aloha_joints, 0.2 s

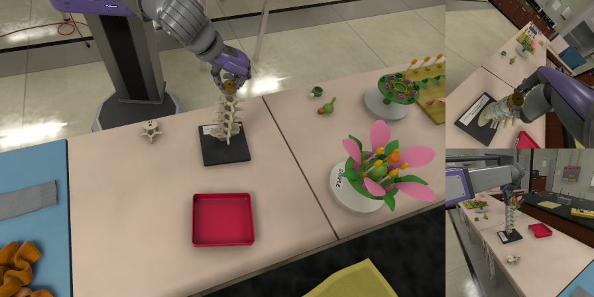R joints -38 96 197 34 -81 -69, 535 523 1069, 0 0 -100, -28 96 0, 24, tips 16 25 122, 24 64 123, 6 65 123, -8 28 65, -17 31 56. Torso joints 705. Base. Camera 1023 482 1551, -51 4 -86, -1 100 6
[-0.667, 1.669, 0.197, 0.602, -1.418, -1.202, 0.26, 0.016, 0.025, 0.122, 0.024, 0.064, 0.123, 0.006, 0.065, 0.123, -0.008, 0.028, 0.065, -0.017, 0.031, 0.056, 0.705, 0.000, 0.000, 0.000]

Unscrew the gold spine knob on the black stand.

[-0.670, 1.670, 0.190, 0.586, -1.384, -1.146, 0.25, 0.016, 0.024, 0.122, 0.024, 0.064, 0.123, 0.006, 0.065, 0.123, -0.008, 0.028, 0.066, -0.016, 0.031, 0.057, 0.705, 0.000, 0.000, 0.000]
